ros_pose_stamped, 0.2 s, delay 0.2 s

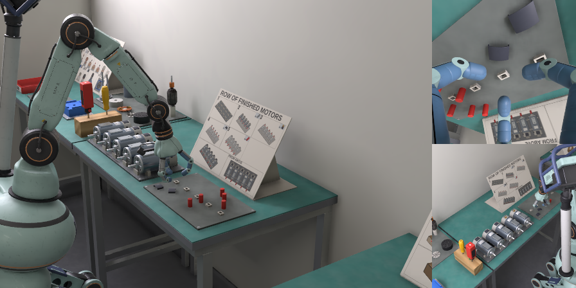R 362 -154 857, 18 -10 -98, 87 48 11, 48, tips 0 -32 133, 28 16 133, -28 16 133. Base. Camera -571 -1835 1722, 51 78 -36, 84 -55 0
pose: {position: {x: 0.3616, y: -0.1542, z: 0.8565}, orientation: {x: 0.510, y: 0.854, z: 0.003, w: 0.101}}
gripper: {position: 0.0480}
thumb: {thumb_x: 0.0000, thumb_y: -0.0318, thumb_z: 0.1328}
index: {index_x: 0.0278, index_y: 0.0161, index_z: 0.1326}
middle: {middle_x: -0.0277, middle_y: 0.0163, middle_z: 0.1329}
base: {forward: 0.0000, left: 0.0000, turn_left: 0.000}

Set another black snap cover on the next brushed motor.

pose: {position: {x: 0.3598, y: -0.1623, z: 0.8499}, orientation: {x: 0.516, y: 0.850, z: 0.000, w: 0.106}}
gripper: {position: 0.0478}
thumb: {thumb_x: 0.0000, thumb_y: -0.0320, thumb_z: 0.1328}
index: {index_x: 0.0277, index_y: 0.0162, index_z: 0.1328}
middle: {middle_x: -0.0282, middle_y: 0.0164, middle_z: 0.1328}
